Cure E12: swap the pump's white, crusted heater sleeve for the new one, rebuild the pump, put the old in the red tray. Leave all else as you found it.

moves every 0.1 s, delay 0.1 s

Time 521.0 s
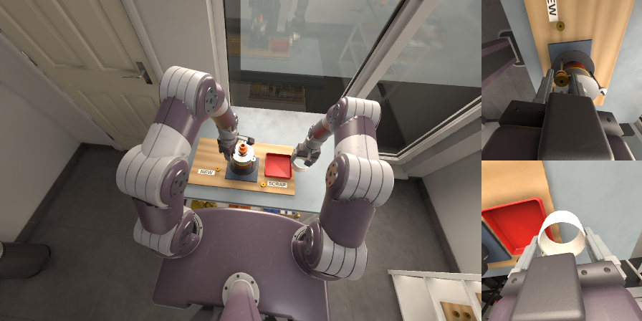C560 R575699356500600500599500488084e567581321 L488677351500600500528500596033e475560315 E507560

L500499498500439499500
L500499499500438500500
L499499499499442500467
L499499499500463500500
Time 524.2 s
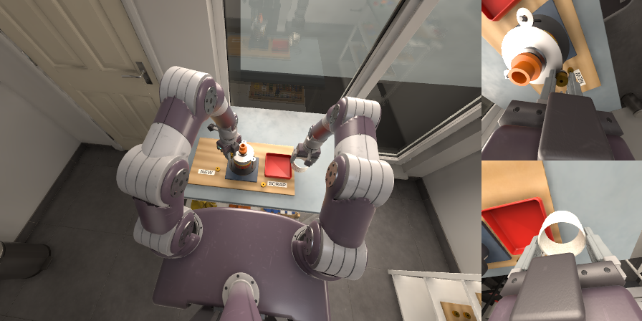C560 R575699355500600500599500488084e567581321 L488677351500600499421499439024e475560316 E507560

L499500499501558500500
L499500499501537500500
L499499499501514500500
hold
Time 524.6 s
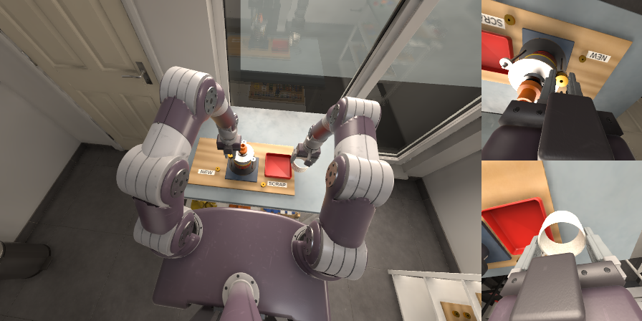C560 R575699356500600500599500488084e567581321 L488677351500600499400500510024e475560316 E507560

hold
L499499499501500500510
L499499499501500500509
L499499499500496500500
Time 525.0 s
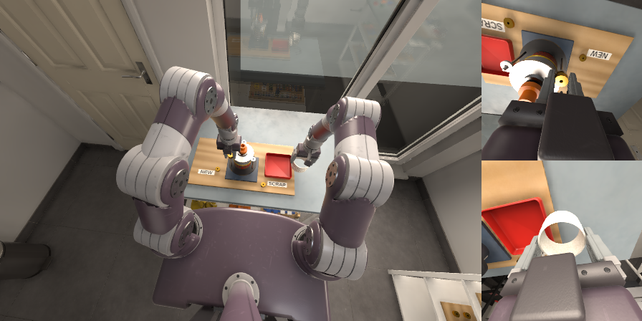C560 R575699355500600500599500488084e567581321 L488677351500600499401500512034e475560315 E507560

L499499499500475499500
L500500500500453499500
L500500499500441499500
L500499499500439500500
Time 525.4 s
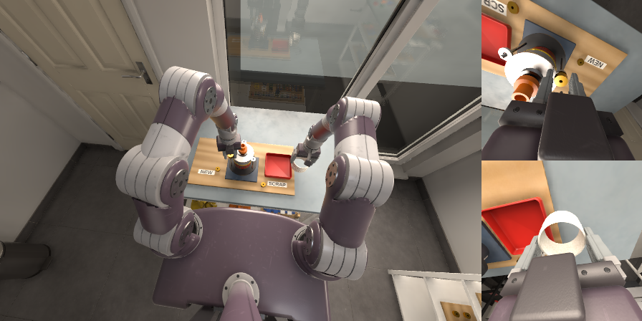C560 R575699356500600500599500488084e567581321 L488677351500600500402500479033e475560316 E507560

L499499499500438500500
L499499499500438500500
L499499499500438499500
L499499499500438499500
